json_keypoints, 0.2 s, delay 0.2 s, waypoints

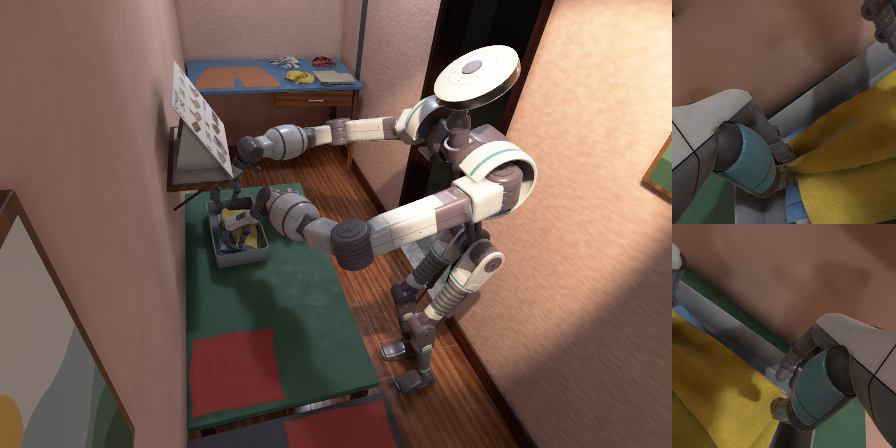R 833 -396 98, 1 1 -100, 99 14 1, 22, tips 21 36 153, 30 79 154, 6 79 154. L 822 -184 51, 10 -1 -99, -99 4 -10, 0, tips 21 -44 154, 32 -64 155, 7 -64 154. Base. Camera 861 1038 1110, -27 -74 -62, -96 29 7
{"right": {"points": [832.3, -397.3, 217.8, 812.4, -398.9, 97.6, 854.4, -392.9, 98.0], "thumb": [21.2, 36.4, 152.8], "index": [30.2, 79.4, 154.3], "middle": [5.9, 79.1, 154.1]}, "left": {"points": [810.3, -183.4, 170.3, 812.3, -183.8, 49.9, 832.2, -184.5, 51.9], "thumb": [21.1, -44.1, 154.1], "index": [31.6, -63.7, 155.3], "middle": [6.7, -63.9, 154.3]}, "base": [0.0, 0.0, 0.000]}

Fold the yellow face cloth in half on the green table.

{"right": {"points": [832.7, -397.7, 217.7, 812.8, -399.3, 97.5, 854.9, -393.4, 97.9], "thumb": [21.1, 36.3, 153.0], "middle": [5.8, 79.6, 154.0]}, "left": {"points": [805.7, -188.2, 183.1, 806.1, -188.3, 62.7, 826.1, -189.0, 64.5], "thumb": [24.6, -77.5, 141.1], "index": [28.1, -41.2, 145.7], "middle": [6.9, -55.1, 149.7]}, "base": [0.0, 0.1, 0.000]}
